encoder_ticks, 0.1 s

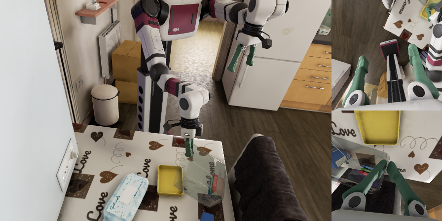R joints 41 15 60 13 -85 149, 584 -314 124, 26 -3 -97, -56 81 -17, 2. L joints 96 -3 27 -160 115 -150, 526 -57 407, 0 0 -100, 0 -100 0, 100. Torso joints 837. Camera 942 -767 739, -60 52 -60, 60 80 9
2509,2220,2733,2194,1078,3739,2,3135,2014,2357,227,3356,339,100,837

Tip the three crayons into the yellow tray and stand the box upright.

2485,2226,2766,2213,1093,3741,0,3132,2013,2363,226,3360,341,100,837
